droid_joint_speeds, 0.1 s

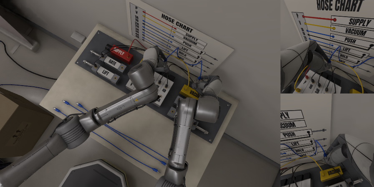R joints 57 18 -13 65 19 -69 64, 900 -187 195, 26 49 -83, 86 -50 -2, 1, tips 16 38 135, 17 62 136, 7 48 68, -11 46 60. L joints 66 -1 -19 50 -3 -70 90, 896 -9 196, 35 -42 -83, -75 -66 2, 1, tips 16 -38 135, 17 -61 135, 7 -49 68, -11 -47 60. Torso joints 789. Base. Camera 529 -104 1087, 20 12 -97, 51 -86 0

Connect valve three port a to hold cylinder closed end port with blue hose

[-0.57, 0.00, 0.06, 0.69, 0.18, 0.14, -0.21, 1.00, 0.005, 0.019, -0.009, 0.005, -0.018, -0.009, 0.000, 0.000, 0.000, 0.000, 0.000, 0.000, -0.70, 0.09, -0.50, 1.02, -0.29, -0.26, 0.55, 1.00, 0.000, 0.000, 0.000, 0.000, 0.000, 0.000, 0.000, 0.000, 0.000, 0.000, 0.000, 0.000, -0.008, 0.000, 0.000, 0.00]
